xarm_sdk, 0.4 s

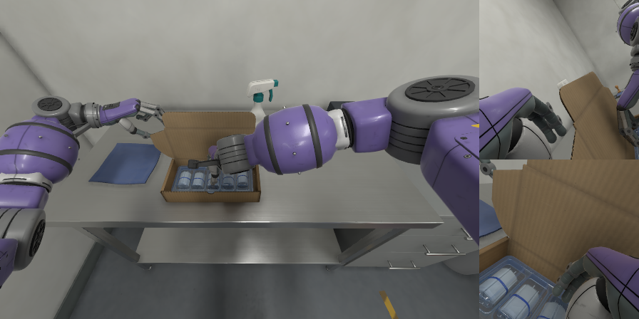R 517 85 64, -2 24 -97, 99 16 2, 44, tips 15 17 125, 23 76 126, 7 76 125, -10 40 66. L 602 247 173, 18 -60 -78, -35 70 -62, 44, tips 15 -18 124, 24 -77 125, 6 -77 125, -10 -40 66. Base. Head 0 47. Camera 171 0 499, 68 0 -73, 0 -100 0
right.set_servo_cartesian([516.7, 84.7, 63.9, 178.7, -13.6, 99.7])
right.set_gripper_position(388)
right.move_thumb(15.1, 17.2, 124.6)
right.move_index(23.2, 76.1, 125.7)
right.move_middle(6.7, 75.9, 125.0)
right.move_ring(-9.8, 40.0, 65.6)
left.set_servo_cartesian([602.5, 246.9, 172.6, -141.3, -4.9, -156.9])
left.set_gripper_position(390)
left.move_thumb(14.7, -17.5, 124.3)
left.move_index(23.8, -76.5, 125.3)
left.move_middle(6.4, -76.5, 125.5)
left.move_ring(-9.9, -40.3, 65.6)
base.move(0.0, 0.0, 0.0)
head.move(0.1, 46.9)

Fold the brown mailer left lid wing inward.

right.set_servo_cartesian([516.0, 84.8, 58.3, 179.1, -13.6, 99.5])
right.set_gripper_position(385)
right.move_thumb(15.1, 16.6, 124.6)
right.move_index(23.3, 76.0, 125.7)
right.move_middle(6.6, 76.8, 125.7)
right.move_ring(-9.8, 40.0, 65.7)
left.set_servo_cartesian([586.9, 239.6, 162.3, -143.1, -8.0, -150.7])
left.set_gripper_position(391)
left.move_thumb(14.2, -17.4, 124.3)
left.move_index(23.5, -76.9, 125.3)
left.move_middle(6.4, -76.5, 126.0)
left.move_ring(-9.9, -40.3, 65.7)
base.move(0.1, -0.2, 0.0)
